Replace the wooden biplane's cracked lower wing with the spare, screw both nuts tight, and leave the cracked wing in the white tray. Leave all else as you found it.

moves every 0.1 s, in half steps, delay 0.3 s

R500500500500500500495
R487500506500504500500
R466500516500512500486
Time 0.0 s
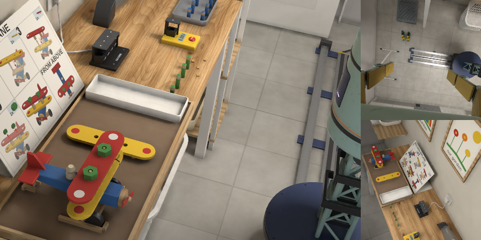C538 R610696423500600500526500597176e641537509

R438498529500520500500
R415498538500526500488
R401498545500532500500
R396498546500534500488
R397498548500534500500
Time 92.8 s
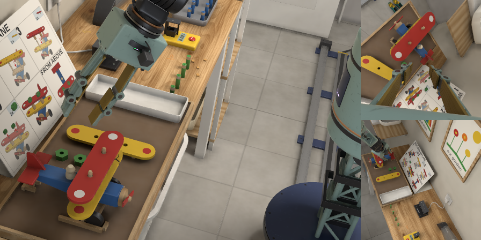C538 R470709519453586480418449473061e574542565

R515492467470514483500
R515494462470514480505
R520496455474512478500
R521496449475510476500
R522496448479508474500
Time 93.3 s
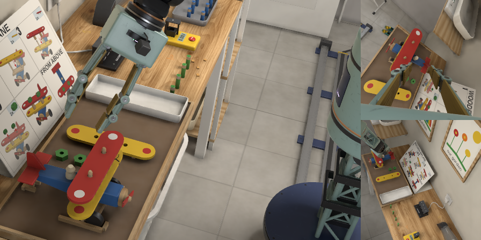C538 R473706512458584464411455500067e573540569

R520500451480510472504
R517504456484510470500
R514506464488510468500
R508510477493512471500
R503512488496512473500
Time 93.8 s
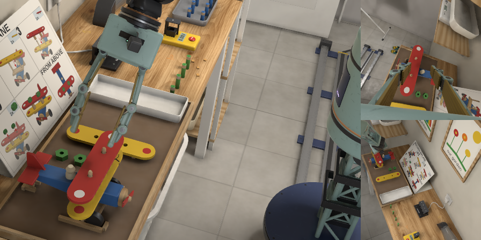C538 R479706499472583452404478518071e571543569

R502520494498508482500
R498528499
R500522500
R500512500
hold
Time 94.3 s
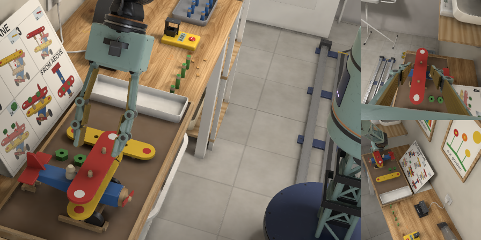C538 R481709494486586451404500527071e566548567

hold
hold
R500516500
R502532501
R500542500
R500538500
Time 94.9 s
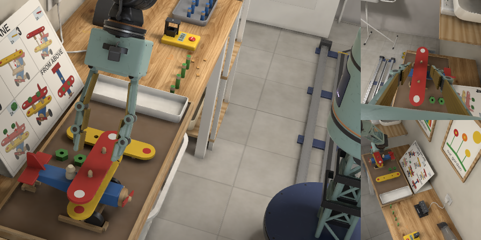C538 R481712494486586451404500527071e564550566

R499534502
R500532500
R500516500
hold
hold
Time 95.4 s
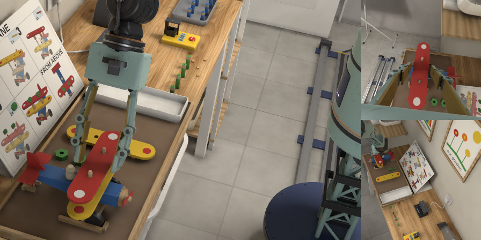C538 R481721494486586451404500527071e560556565

R500500500500502500473
hold
R500500500500500500500
hold
hold
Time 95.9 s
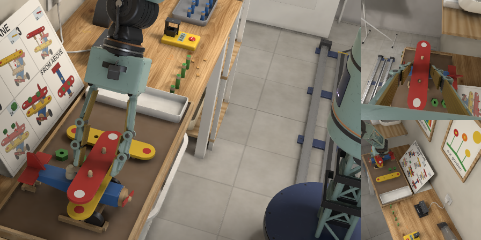C538 R481723494486586451404500527071e559557564

hold
hold
hold
R500480500
R500458500
R502440501
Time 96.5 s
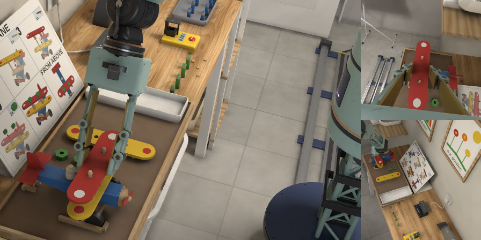C538 R481723494486586451404500527055e559557564

R500436500
R500436500
R499436502500502500500
R501452510494510501500
R501468524489522502500
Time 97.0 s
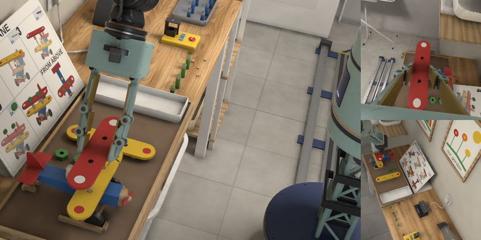C538 R481711494485586451404500528055e564551566

R499482552487530501500
R502490578490534501500
R504500593494536498500
R503504598495538497500
R503506590498538496500
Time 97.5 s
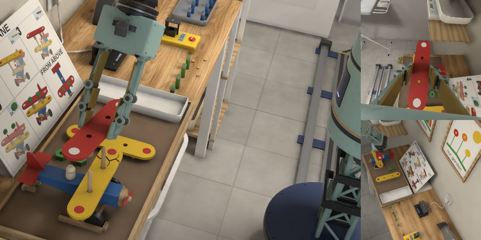C538 R481701502476582448410501544055e571541572

R504508582501538496500
R505506573502538497500
R503506572502538497500
R503506569502536497500
R502506566502536497500
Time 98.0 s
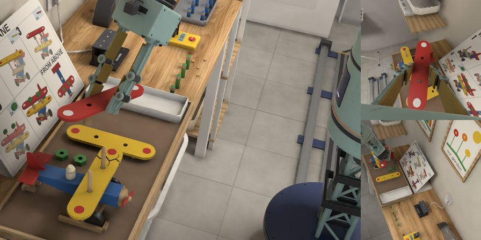C538 R481702526461580455430505571055e575535582

R502506563501536496500
R502504563501536496500
R501504565501536496500
R501504565502536497500
R498508561501536498500
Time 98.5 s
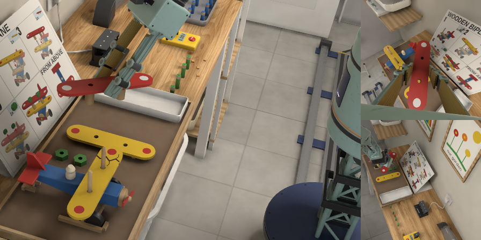C538 R482703544450581469457508590055e578531585

R499512557501536498500
R499518552502534497500
R500524548502532497500
R498534544504532498500
R496546538507532497500
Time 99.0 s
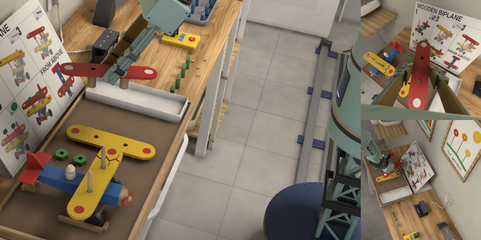C538 R483706560445582484487511599055e579530587

R499558531508532495500
R499574521509530494500
R500586512510528495500
R499588504512522496500
R500576500511516498500
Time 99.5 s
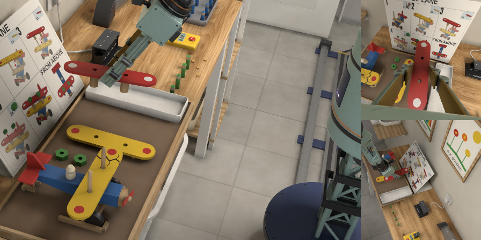C538 R483717570447585501515508599055e573536584

R499560497
R498544496503502499500
R499526497
R499512497
hold
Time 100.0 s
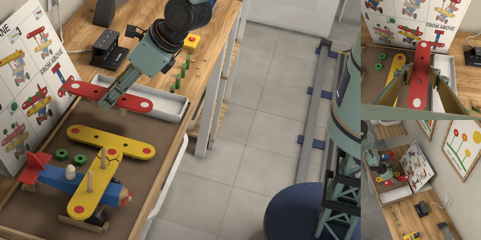C538 R483737572451586515529500596055e561551573

R500502500
R500500500
hold
R500500500
R500510500
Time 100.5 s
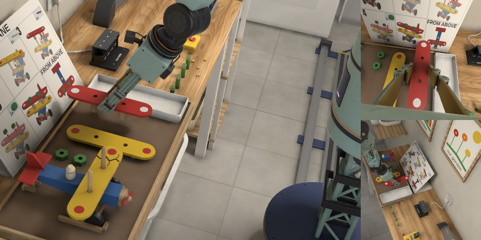C538 R483739571451586515529500596055e559555571

R500520500499502502500
R500524500
R501520498
R500514500
R500508500500500500517
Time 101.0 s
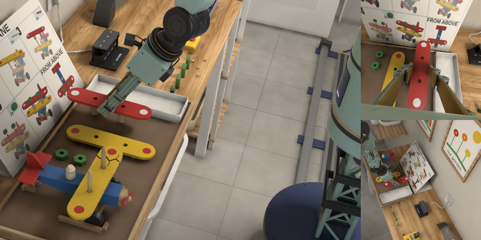C538 R483742571451586515530500595055e558556571

hold
hold
hold
hold
hold
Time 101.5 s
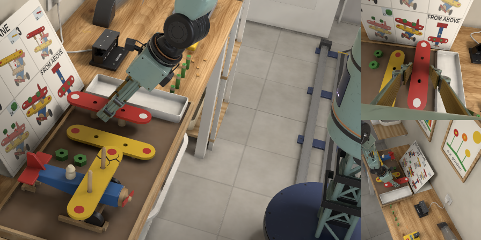C538 R483745571451586515530500595068e556559570

R500476500
R500452500500498500500
R499432497496488499500
R498430492493478500500
R500436486493472500500
R503446473493468500500
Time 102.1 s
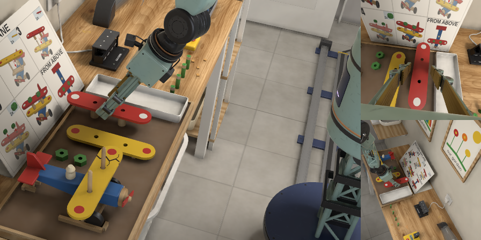C538 R483740571450586515529501596072e558555571

R501460465494464501500
R499468461496464499500
R501476455497462501500
R501482451498462499500
R505486446500460500500
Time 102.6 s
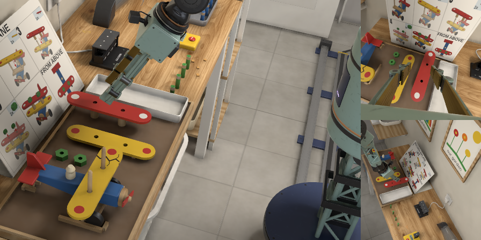C538 R483725566448585498504505600072e567542580

R504488443499460502500
R502494442499460502500
R501496443499460502500
R503498445501460503500
R505498446499460502500
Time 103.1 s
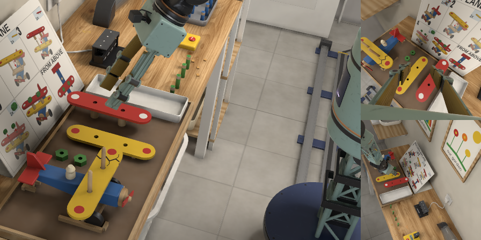C538 R484720553451585482471504596072e570539582

R503498445498460503500
R504496443498458503500
R505496434498458503500
R505496422497456501500
R505498412497454501500
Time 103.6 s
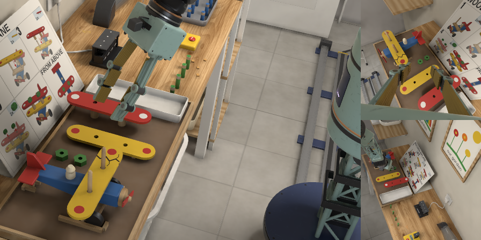C538 R484718539458585468440501580072e569540581

R504502417500454500500
R505506427500456500497
R503510447499458497497
R503516466501464496500
R501524484501478496500
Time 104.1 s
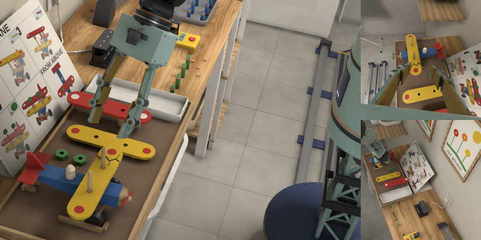C538 R485718520472585455414498551072e566544577

R502530494499490497500
R500524500
R499512502497500501500
hold
hold
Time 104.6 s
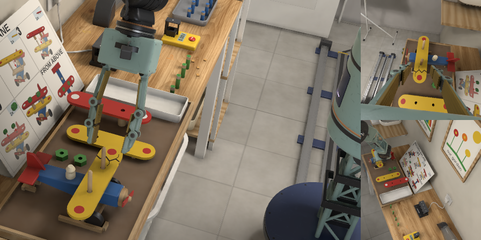C538 R486722512486586452404500528069e561551574

hold
hold
R501514498
R501526498
R498534499
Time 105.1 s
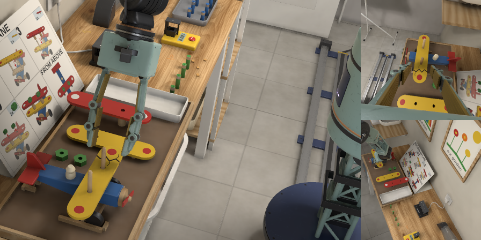C538 R486724512486586451404500528069e559553575

R500532500
R500528500
R500524500
R500514500
hold
